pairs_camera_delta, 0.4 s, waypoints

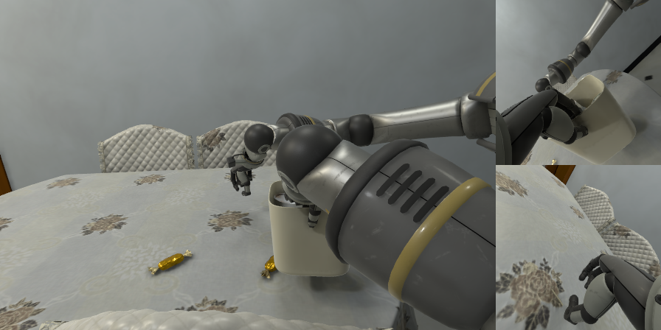R -19 82 873, 6 95 30, -48 -24 84, 17, tips 14 19 91, 14 60 92, 5 36 62, -8 34 55, -18 32 50. L 105 84 494, 9 82 56, -10 56 -82, 6, tips 12 -30 104, 19 -50 105, 4 -49 106, -9 -36 47, -18 -35 43. Camera 413, -6 -95 -31

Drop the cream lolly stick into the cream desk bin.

R: position x=+0 y=+8 z=+3 rotation rx=+0.1 ry=-0.2 rz=+0.1 grip=-6 thumb thumb_x=+1 thumb_y=+5 thumb_z=+0 index index_x=+1 index_y=-6 index_z=+0 middle middle_x=+0 middle_y=+1 middle_z=-1 ring ring_x=+0 ring_y=+0 ring_z=+0 little little_x=+0 little_y=+0 little_z=-1 | L: position x=+0 y=+0 z=+0 rotation rx=+0.1 ry=-0.1 rz=-0.1 grip=-6 thumb thumb_x=+2 thumb_y=-20 thumb_z=-8 index index_x=-1 index_y=+11 index_z=-4 middle middle_x=+0 middle_y=+13 middle_z=-6 ring ring_x=+0 ring_y=+0 ring_z=+0 little little_x=+0 little_y=+0 little_z=+0
